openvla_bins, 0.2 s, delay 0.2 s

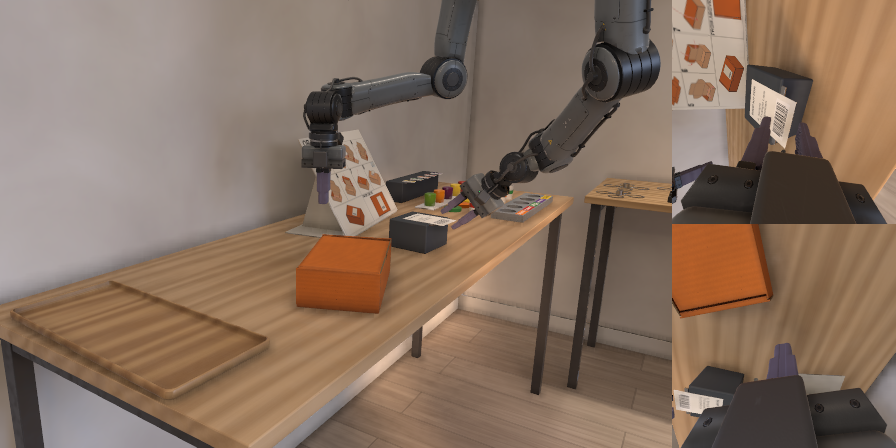R -29 -61 1282, -1 97 24, -98 -5 17, 0. L 290 -18 1364, -60 53 60, 52 83 -21, 36. Base. Camera 402, 2 -97 -24

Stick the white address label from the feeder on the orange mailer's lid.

128 128 128 128 128 128 0 126 123 128 128 128 128 38 128 128 128
